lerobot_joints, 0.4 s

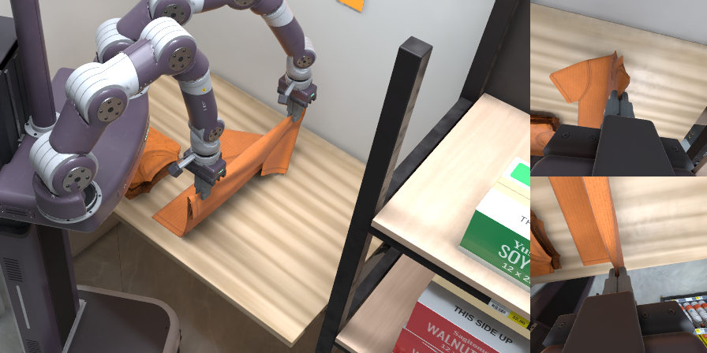R joints -46 31 28 107 -1 14 -14, 294 55 171, 0 -1 -100, 88 -48 0, 6. L joints 25 46 21 81 -5 29 41, 476 389 170, 3 6 -100, 88 -48 0, 6. Torso joints 838. Base. Camera 509 -1125 1519, -4 68 -73, 98 16 9
{"right_j1.pos": -46.4, "right_j2.pos": 31.5, "right_j3.pos": 27.7, "right_j4.pos": 106.7, "right_j5.pos": -0.7, "right_j6.pos": 14.4, "right_j7.pos": -14.4, "right_grip.pos": 6, "left_j1.pos": 24.5, "left_j2.pos": 45.5, "left_j3.pos": 21.0, "left_j4.pos": 81.1, "left_j5.pos": -4.6, "left_j6.pos": 29.3, "left_j7.pos": 40.8, "left_grip.pos": 6, "t1.pos": 838.5, "forward.pos": 0.0, "left.pos": 0.0, "turn_left.pos": 0.0}

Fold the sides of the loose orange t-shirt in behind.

{"right_j1.pos": -51.1, "right_j2.pos": 28.6, "right_j3.pos": 27.4, "right_j4.pos": 108.9, "right_j5.pos": 0.1, "right_j6.pos": 15.5, "right_j7.pos": -10.4, "right_grip.pos": 8, "left_j1.pos": 27.6, "left_j2.pos": 40.8, "left_j3.pos": 22.2, "left_j4.pos": 85.7, "left_j5.pos": -4.7, "left_j6.pos": 28.1, "left_j7.pos": 37.8, "left_grip.pos": 8, "t1.pos": 838.5, "forward.pos": 0.1, "left.pos": 0.1, "turn_left.pos": 0.0}
